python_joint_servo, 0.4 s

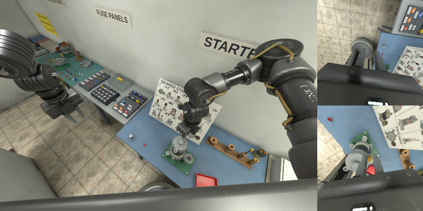R joints 93 21 -114 127 -70 -11 159, 383 -158 213, 0 0 -100, 57 -82 0, 19. L joints -46 140 37 129 -54 13 34, 420 320 356, 0 0 -100, 72 -69 0, 26. Torso joints 939. Base. Camera 126 -5 779, 62 -4 -78, -6 -100 0
right.servo_j([1.625, 0.372, -1.982, 2.218, -1.220, -0.188, 2.770])
right.gripper.move(0.019)
left.servo_j([-0.805, 2.447, 0.650, 2.256, -0.941, 0.220, 0.596])
left.gripper.move(0.026)
torso.move(0.939)
base.move(0.000, 0.000, 0.000)

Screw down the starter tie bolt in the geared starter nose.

right.servo_j([1.625, 0.364, -1.995, 2.214, -1.211, -0.192, 1.951])
left.servo_j([-0.811, 2.447, 0.649, 2.255, -0.939, 0.213, 0.596])
torso.move(0.941)
